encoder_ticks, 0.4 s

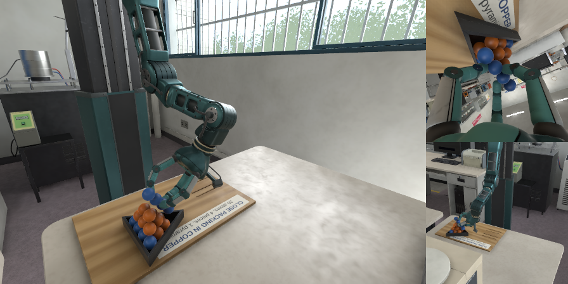R joints 10 8 72 -16 -101 74, 334 -195 98, -21 -79 -58, 35 -61 71, 31, tips 0 -27 151, 16 9 152, -23 13 151. Torso joints 809. Base. Camera 656 -467 396, -51 79 -35, 84 55 1
2159,2139,2870,1863,898,2895,31,0,-27,151,16,9,152,-23,13,151,809,0,0,2048

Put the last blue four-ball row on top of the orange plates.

2155,2132,2851,1870,953,2952,16,1,-20,150,6,0,146,-18,14,150,809,0,0,2048
